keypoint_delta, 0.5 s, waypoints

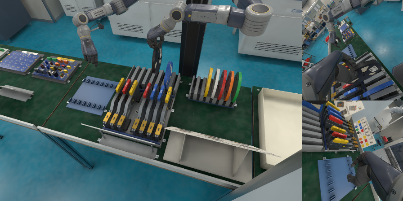R -384 704 813, -16 98 -8, 46 0 -89, 16, tips 15 25 124, 15 68 125, 6 43 74, -10 40 66, -21 39 59. L -12 606 809, 0 100 0, 95 0 -30, 9, tips 15 -35 124, 23 -59 125, 6 -59 125, -10 -42 56, -22 -42 51. Base. Camera 1716, -5 80 59, 100 7 0

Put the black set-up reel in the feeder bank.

R500500500501500496497500504t500500500i500499500m500500500r500500499l500500500 L488561505488500502506500496t501489496i499505498m499507497r500500500l501500500 B500500500
